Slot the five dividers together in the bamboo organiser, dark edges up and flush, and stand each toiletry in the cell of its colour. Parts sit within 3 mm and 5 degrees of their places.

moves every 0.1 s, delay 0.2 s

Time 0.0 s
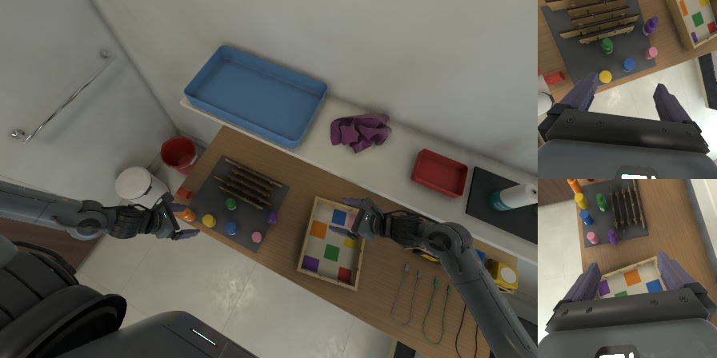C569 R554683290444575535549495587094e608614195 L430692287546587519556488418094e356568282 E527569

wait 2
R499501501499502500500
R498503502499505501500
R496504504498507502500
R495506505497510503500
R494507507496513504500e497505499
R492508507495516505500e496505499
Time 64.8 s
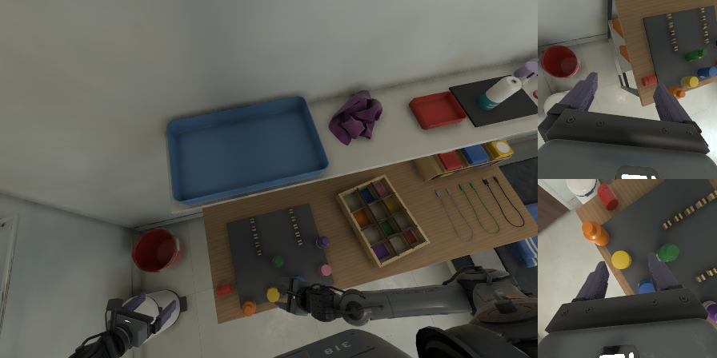C568 R509716230449586506515502599066e618631236 L416689228520587546597489479094e366566174 E483569

R502500492501496499500e498500505
R501500495500498499500e499500503
hold
hold
hold
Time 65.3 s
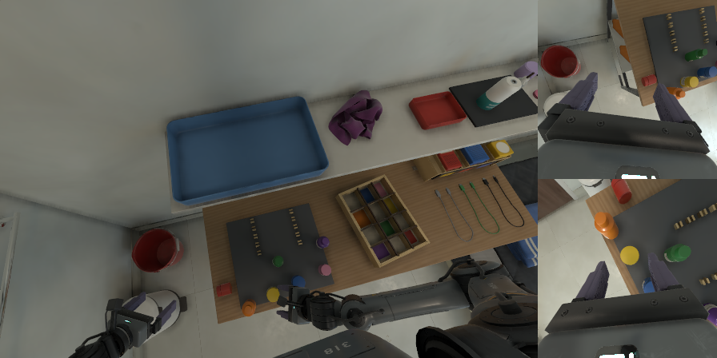C568 R509716224451587503506500600066e617632240 L416689228520587546597488479094e366566174 E483569

R502512500500500506500e500498508
R503525501501500511500e498499510
R500534502501500511500
R492537500500500509500
R487535500500500505500e475515502
R485530502e472515506
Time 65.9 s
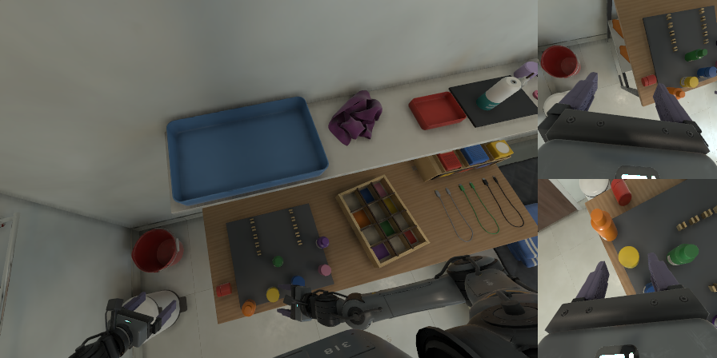C568 R509726224440580504506500600066e615632242 L416689228520587546597488479094e366566174 E483569

R485526502e473514506
R487521500e476511506
R492511501e486505504
R498503501500500500500e496501502
hold
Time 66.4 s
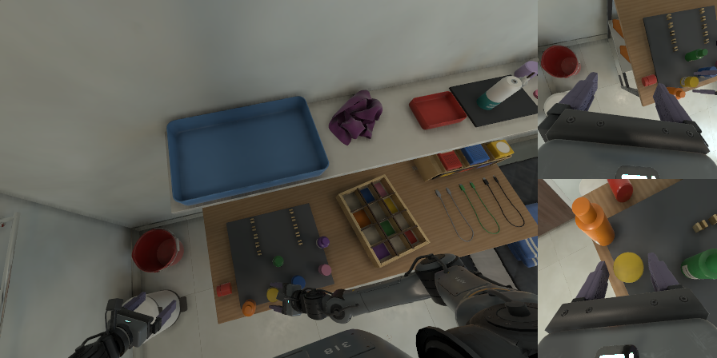C568 R502741225437577504506500600066e601640244 L416689228520587546597489479094e366565174 E483569

R501500500500500500478
hold
hold
R500500499
hold
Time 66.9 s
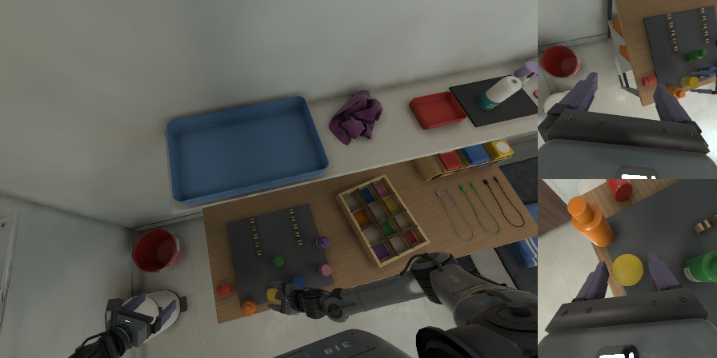C568 R501742225437577504506500600066e600640244 L416689228520587546597488479094e366566174 E483569

hold
hold
R500500500500500500495
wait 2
R500488500
R503474502
R513464510500502500500
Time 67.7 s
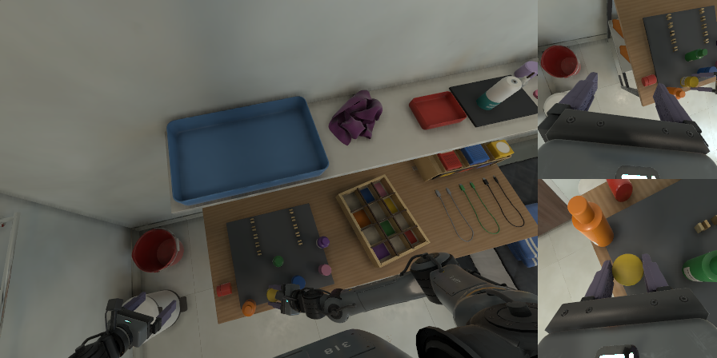C568 R501742225437577504506500600048e600640244 L416689228520587546597488479094e366566174 E483569

R524459517500505500500
R535468525500508501500
R543480532500510501500
R548488535500511500500
R549491535500511500500
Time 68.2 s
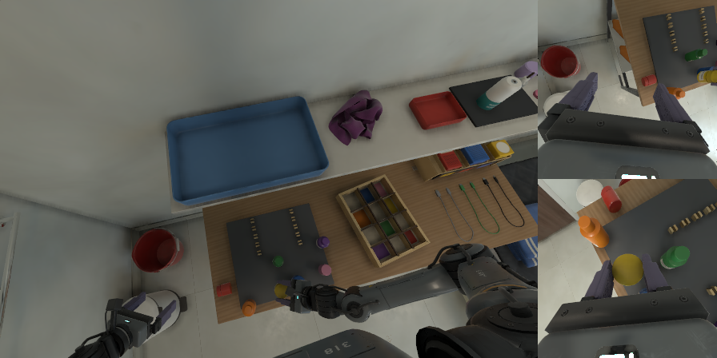C568 R511725232437578508513500599048e615630249 L416689228520587546597488479094e366565174 E483569

R549492534500511500500
R549492535500511500500
R549492535501512500500
R549493535501513500500
R550494535500515500500
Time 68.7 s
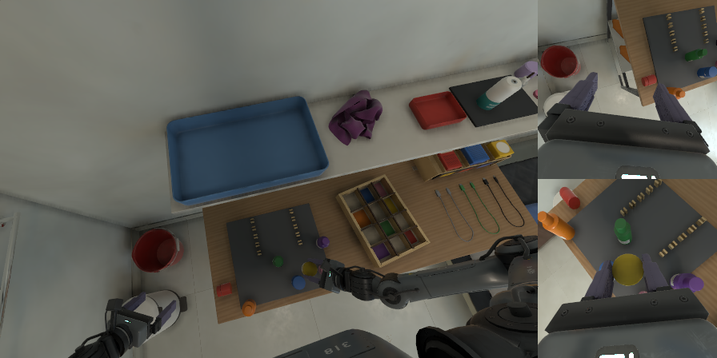C568 R538719251441578521534500594048e632612251 L416689228520587546597488479094e366565174 E483569

R550494536500517500500
R551495536500520500500
R551495536500521500500
R551496537501523500500
R553497537501525500500
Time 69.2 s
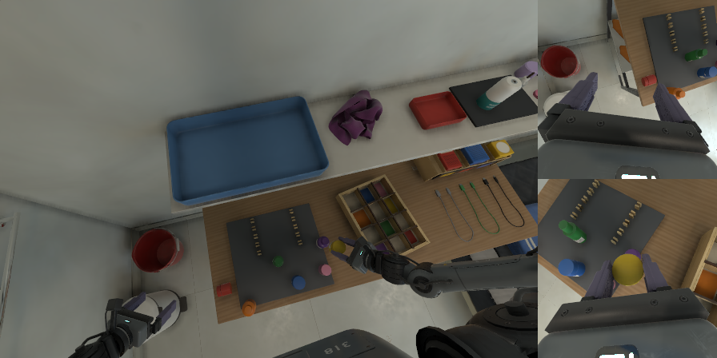C568 R563716268448578536557500582048e641598251 L416689228520587546597488479094e366566174 E483569

R552497535500527500500
R553498536500529499500
R554499536500531499500
R554499535500532500500
R554500534500533500500
